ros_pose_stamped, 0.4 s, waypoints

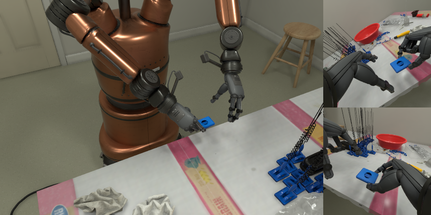R 647 0 97, 0 68 -74, 100 -1 -1, 22, tips 12 15 105, 12 60 105, 5 38 53, -8 36 47. L 644 80 130, 2 -36 -93, -100 -1 -1, 81, tips 13 10 103, 20 -89 105, 6 -88 105, -8 -34 55. Camera 1110 -352 678, -67 32 -67, 43 90 0
right_pose: {position: {x: 0.6467, y: 0.0000, z: 0.0967}, orientation: {x: -0.663, y: -0.654, z: -0.257, w: 0.257}}
right_gripper: {position: 0.0217}
right_thumb: {thumb_x: 0.0121, thumb_y: 0.0146, thumb_z: 0.1046}
right_index: {index_x: 0.0123, index_y: 0.0602, index_z: 0.1053}
right_middle: {middle_x: 0.0052, middle_y: 0.0376, middle_z: 0.0527}
right_ring: {ring_x: -0.0082, ring_y: 0.0357, ring_z: 0.0467}
left_pose: {position: {x: 0.6445, y: 0.0800, z: 0.1296}, orientation: {x: 0.699, y: -0.691, z: 0.135, w: 0.125}}
left_gripper: {position: 0.0806}
left_thumb: {thumb_x: 0.0132, thumb_y: 0.0102, thumb_z: 0.1034}
left_index: {index_x: 0.0195, index_y: -0.0885, index_z: 0.1045}
left_middle: {middle_x: 0.0058, middle_y: -0.0877, middle_z: 0.1054}
left_ring: {ring_x: -0.0083, ring_y: -0.0343, ring_z: 0.0551}

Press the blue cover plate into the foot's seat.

right_pose: {position: {x: 0.6464, y: 0.0001, z: 0.0983}, orientation: {x: -0.664, y: -0.639, z: -0.247, w: 0.298}}
right_gripper: {position: 0.0061}
right_thumb: {thumb_x: 0.0136, thumb_y: 0.0361, thumb_z: 0.0996}
right_index: {index_x: 0.0152, index_y: 0.0393, index_z: 0.0993}
right_middle: {middle_x: 0.0052, middle_y: 0.0377, middle_z: 0.0527}
right_ring: {ring_x: -0.0082, ring_y: 0.0367, ring_z: 0.0468}
left_pose: {position: {x: 0.6379, y: 0.0785, z: 0.1281}, orientation: {x: 0.667, y: -0.720, z: 0.183, w: 0.061}}
left_gripper: {position: 0.0738}
left_thumb: {thumb_x: 0.0124, thumb_y: 0.0014, thumb_z: 0.1050}
left_index: {index_x: 0.0195, index_y: -0.0826, index_z: 0.1055}
left_middle: {middle_x: 0.0057, middle_y: -0.0831, middle_z: 0.1054}
left_ring: {ring_x: -0.0083, ring_y: -0.0342, ring_z: 0.0544}
